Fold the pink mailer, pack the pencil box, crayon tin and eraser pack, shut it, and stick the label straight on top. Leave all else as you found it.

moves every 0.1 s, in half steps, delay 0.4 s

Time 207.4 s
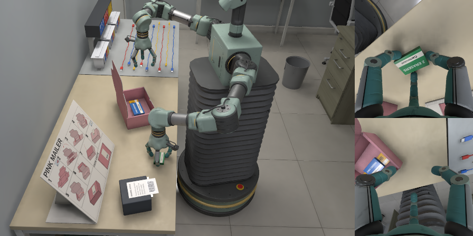C540 R460734641500600500576500565084t500450647i543525647m457525647e476686708 L486779506500600500493500400059t500536647i533481647m466481647e550700484

Lt500499500i498501500m502501500
Lt500496498i493504498m507504498
Lt500493497i489506496m511506496
Lt500491497i487507495m512507496
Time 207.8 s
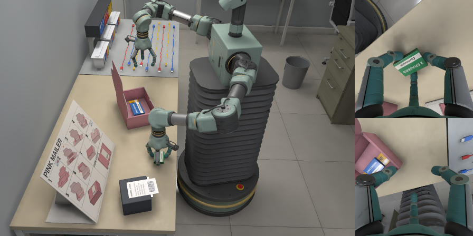C540 R460734641500600500576500565084t500450647i543525647m457525647e476686708 L486779506500600500493500400051t500531647i529483647m469482647e550700484

hold
Li488506496m511505497
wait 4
L502498501
hold
hold
Rt500508500i493496500m507496500 L503446500
Rt500512500i490494500m510494500 L502396504
Rt500512500i490494500m510494500 L495352516499498502500e501430506
Rt500512500i489494500m511493500 L489354539500494500500e482430514
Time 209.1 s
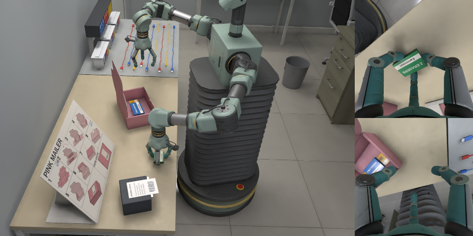C540 R460734640500600500576500565084t500450647i543525647m457525647e476686708 L486779506500600500493500400047t500529646i528484646m471484646e550700484

Rt500512500i489494500m511493500 L472392579500488500500
Rt500513500i489493500m511493500 L458438615500484500500
Rt500503499i497498499m504498499 L448474643500480500500
Rt500506498i492495497m508495497 L444492652500478500500
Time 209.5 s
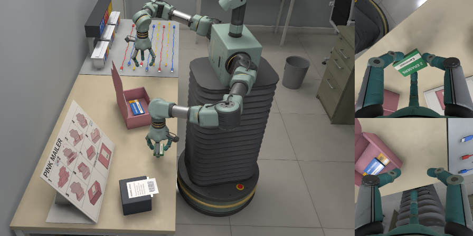C540 R460734640500600500576500565061t500462647i534520647m466520647e476686708 L486764507500600500494500400047t500529646i528484646m471484646e552695483

Rt500501499i498499499m502499499 L444496655500478500500
Rt500505499i494497498m506497498 L444498655500478500500m512505497
Rt500507498i492496497m508496497 L444496655500478500500
Rt500508498i490494496m510494496 L444498655500476500500
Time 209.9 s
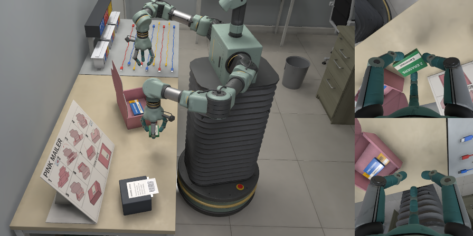C540 R460734641500600500576500565036t500474646i523513646m477513646e476686708 L478754528500600500504500400047t500529646i528484646m471484646e538687491

Rt500497502i503501502m498501502 L444496655502476501500e393504610
Rt500499501i501500501m500500501 L444498655502478501500e401506616
Rt500495502i506504503m493504503 L446498653502478501500e408508623
Rt500498501i503502502 L447510647502480501500e418514626
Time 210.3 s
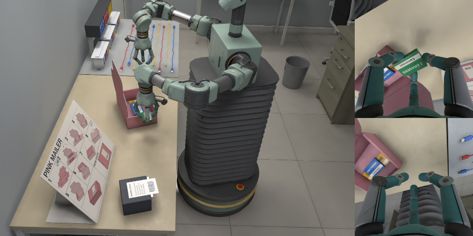C540 R460734641500600500576500565018t500482644i514509643m486508643e476686708 L468753553500600499517499401047t500529646i528484646m471483646e519687505

Ri503502502m496502502 L459548618502482501500e435542603
L470584582502488501500
L486592539
L497574515
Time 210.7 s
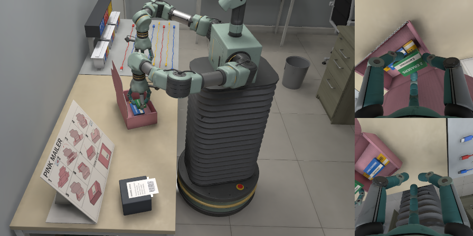C540 R460734641500600500576500565025t500478646i518510645m483510645e476686708 L460754575501600500528500404047t500529646i528484646m471483646e507688519

L502546501
L503528500
L503514500
hold
